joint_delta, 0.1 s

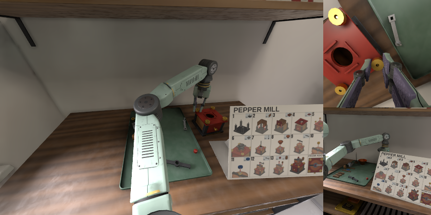R joints -17 104 79 68 81 105 148, 800 -187 115, 0 0 -100, 37 93 0, 23. Torso joints 608. Base. Camera 244 5 495, 82 5 -57, 6 -100 0

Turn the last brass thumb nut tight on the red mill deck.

R501496494497507505667495 B500500500
